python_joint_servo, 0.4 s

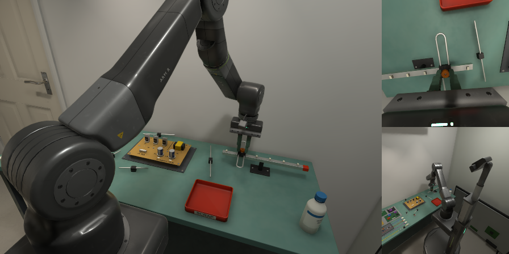R joints 19 62 70 0 49 164, 601 -255 85, 0 0 -100, 4 100 0, 18. Torso joints 453. Base. Camera -127 -263 549, 84 26 -47, 31 -95 3
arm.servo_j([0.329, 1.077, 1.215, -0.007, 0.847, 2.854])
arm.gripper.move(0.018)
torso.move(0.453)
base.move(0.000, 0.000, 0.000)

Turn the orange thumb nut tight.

arm.servo_j([0.331, 1.080, 1.205, 0.003, 0.859, 2.864])
arm.gripper.move(0.030)
